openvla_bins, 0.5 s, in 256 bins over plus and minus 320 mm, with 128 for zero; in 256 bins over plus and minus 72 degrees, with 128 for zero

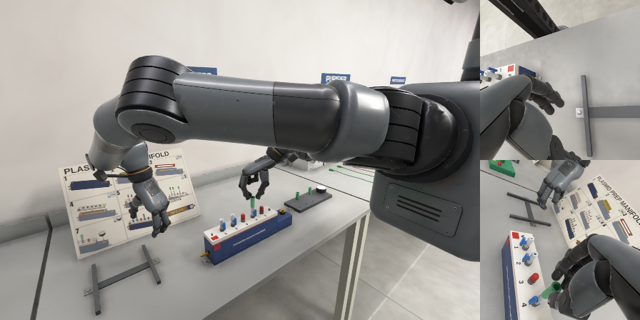R 45 114 705, -4 96 27, -100 -6 6, 13, tips 17 33 123, 25 66 125, 6 60 123, -14 43 57. L -275 183 629, -36 80 48, -85 -49 17, 72, tips 17 -2 124, 28 -91 125, 6 -91 125, -13 -41 67. Base. Camera 491, -2 -95 -30

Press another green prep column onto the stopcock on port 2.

142 113 140 141 122 149 60 128 127 128 128 127 128 128 129 128 128 127 130 128 128 128 128 128 128 192 128 128 128 128 128 128 128 128 128 128 128 128 128 128 128
